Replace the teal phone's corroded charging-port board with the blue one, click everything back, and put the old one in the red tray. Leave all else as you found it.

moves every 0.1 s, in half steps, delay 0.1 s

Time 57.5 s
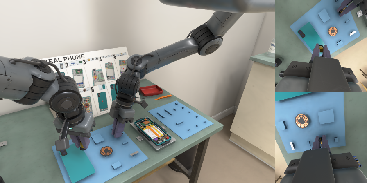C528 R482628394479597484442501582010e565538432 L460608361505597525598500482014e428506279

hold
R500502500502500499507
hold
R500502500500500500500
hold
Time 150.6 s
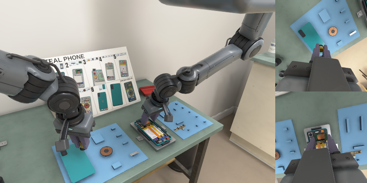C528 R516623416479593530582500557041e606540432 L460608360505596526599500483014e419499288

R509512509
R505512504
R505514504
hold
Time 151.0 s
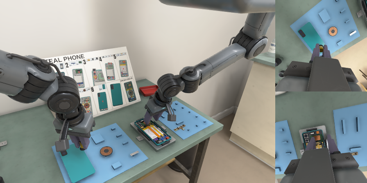C528 R517624417478593530582501557041e608540432 L460608360505597526599500483014e419499288

hold
hold
R502500499503500498497
R499490491
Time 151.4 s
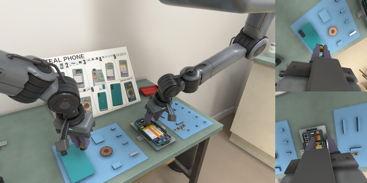C528 R517624417478593530582501557041e607540432 L460608360505597526599500483014e419499288

R485480466
R473476438
R463486418
R459496409
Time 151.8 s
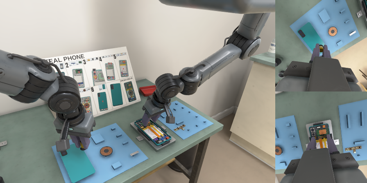C528 R513620407478593530582500557038e602541432 L460608360505597526599500483014e419499288

R456500406
R456500406
R459504409
R465510417
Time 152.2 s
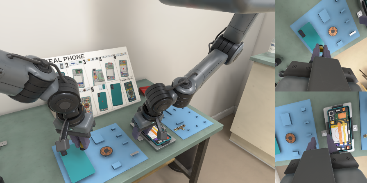C528 R503621384478593531582500557038e580546423 L460608360505597526599500483014e419499288

R474516437
R485516462
R494510485
R499504496
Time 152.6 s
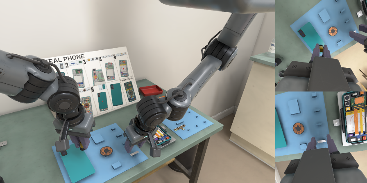C528 R499624375479593531582500557038e574547415 L460608360505597526599500483014e419499288

hold
hold
hold
R500504500
R500510500500502500500
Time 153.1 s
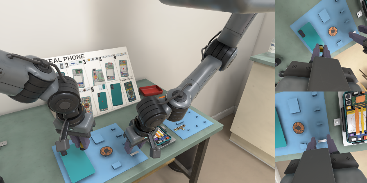C528 R499624375478593531582500557038e574547414 L460608360505597526599500483014e419499288

R500514500
R501516502
R503512500
R502506499
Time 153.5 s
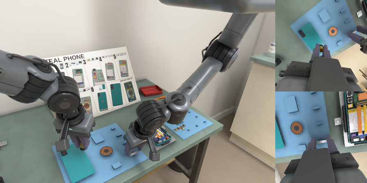C528 R499627375479593531582500557038e575548413 L460608360505597526599500483014e419499288

R499502498
hold
hold
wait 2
R500500500501500502496
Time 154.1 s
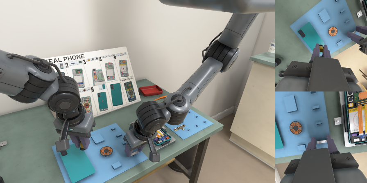C528 R499627375479593531582500557038e575548413 L460608360505597526599500483014e419499288

hold
R500500500500500500500
hold
R500500500500500500496
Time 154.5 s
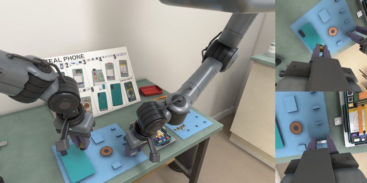C528 R499627375478593531582500557034e574548413 L460608360505597526599500483014e419499288

R500500500500500500496
hold
R500500500500500500496
R500496500
R501488502
R513480511500500500505
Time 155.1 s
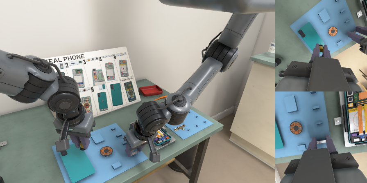C528 R499627375478592531582500557033e574548413 L460608360505597526599500483014e419499288

R531474522
R551476540
R569486554
R579496561e557474575
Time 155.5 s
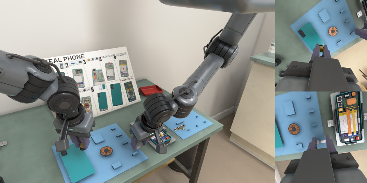C528 R507622381478593531582501557033e582545425 L460608360505596526599500483014e419499288

R581502560500498500500
R567504552
R549508536
R526508518
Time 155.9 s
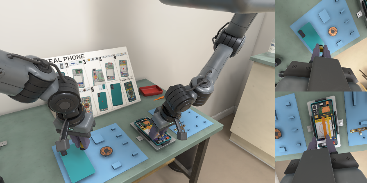C528 R523622393478593531582501557033e593539437 L460608360505596526599500483014e419499288

R510504507
hold
hold
hold
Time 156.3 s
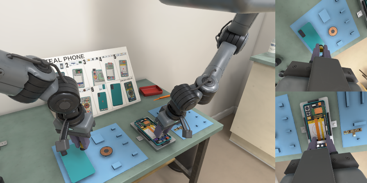C528 R526623395478593531582501557033e594539438 L460608360505597526599500483014e419499288

hold
R500502500
R500504500
R500506500
R500508500
R500506500
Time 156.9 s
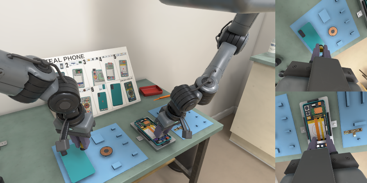C528 R526624395478593531582501557033e594539437 L460608360505597526599500483014e419499288

hold
R500502500
hold
hold
R500502500500500500510
R500502500500500500506
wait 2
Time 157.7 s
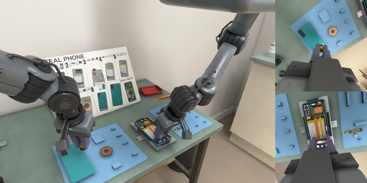C528 R526624395478593531582501557035e594539437 L460608360505597526599500483014e419499288

hold
hold
hold
hold
R501498502
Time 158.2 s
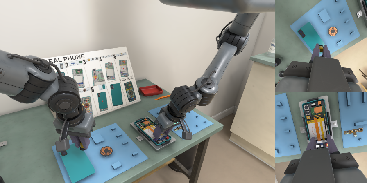C528 R526624395478593531582501557039e594539437 L460608360505597526599500483014e419499288

R501492502
R507490507
R518494519502500499500
R524502522
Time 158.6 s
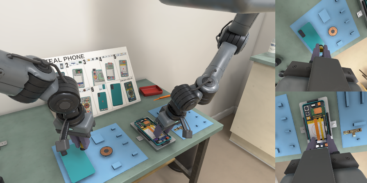C528 R527623396478593531582500557039e595538439 L460608360505597526599500483014e419499288

R517510517
R509512509
R502512503
hold
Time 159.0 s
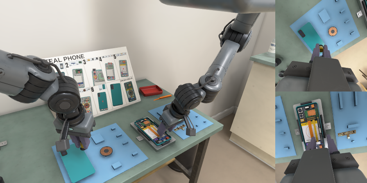C528 R530624399478592531582500557039e598537440 L460608360505597526599500483014e419499288

R502510503
hold
hold
R505502504500500497503
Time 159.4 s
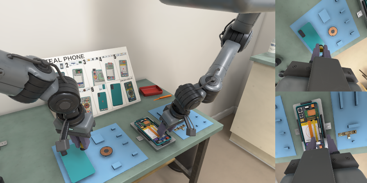C528 R530624399477593531582501557039e598537440 L460608360505597526599500483014e419499288

R509492509503500498500
R521482519504500499500
R532474531505500504500
R550482545509500506500
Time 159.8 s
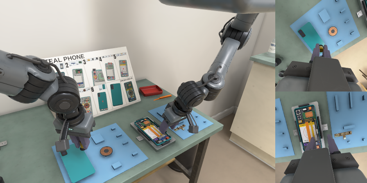C528 R533622402477592532582500558042e598535443 L460608360505597526599500483014e419499288

R560494555513500508500 L502500503
R557504555512500506500 L510500510
R550514548509500506500e504488512 L524502522
R539520533e536504491 L543506538
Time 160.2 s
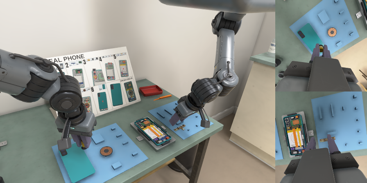C528 R545621413472588539582500558042e591526454 L462608362505596526599500483014e419500288

R527518517503502500500e542510487 L555514549
R510510510e525508490 L551532547
R502504503e506502495 L543548538
Re499500498 L529546526
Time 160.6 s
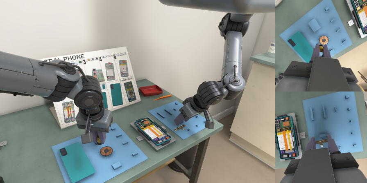C528 R550624417472587541582500557042e599527453 L472613372505597526599500483014e422512296

L516536515
L506520505
hold
hold
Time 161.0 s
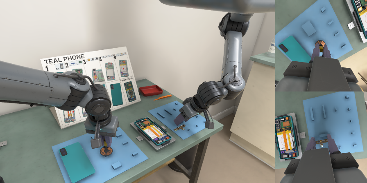C528 R550624417472587541582500557042e599527453 L476620375505597526599500483014e426519301

hold
hold
L500510500
L498520501498502501500
L501524502
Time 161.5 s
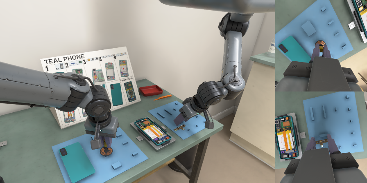C528 R550624417472587541582500557042e599527453 L475622375504597525598500482014e427520301

L500524503
L498518501
L500510500
L499506498
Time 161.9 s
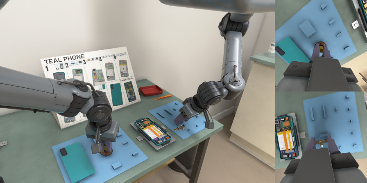C528 R550624417472587541582500557042e599527453 L476625375505597525598500482014e428522302

hold
hold
L499468498
L499436498
L498448501
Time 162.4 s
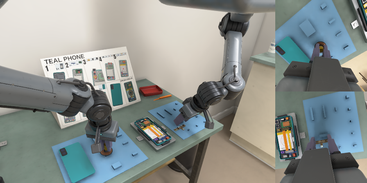C528 R550624417472587541582500557042e599527453 L476620375504597525598500482014e426519300

hold
hold
hold
hold
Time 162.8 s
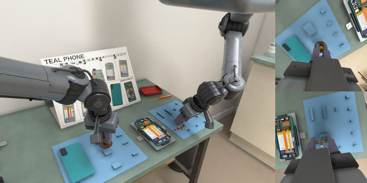C528 R550624417472587541582500557042e599527453 L476616375504597525598500482014e426519300

L514500509
L535500521
L560500535e523538538
L577500545e535550551
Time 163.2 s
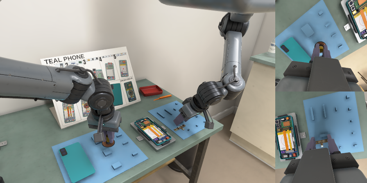C528 R550624417472587541582500557042e599527452 L481616378504597525598500482014e429524305

L586498551e545556556
L587500553
L587500553
L589500552
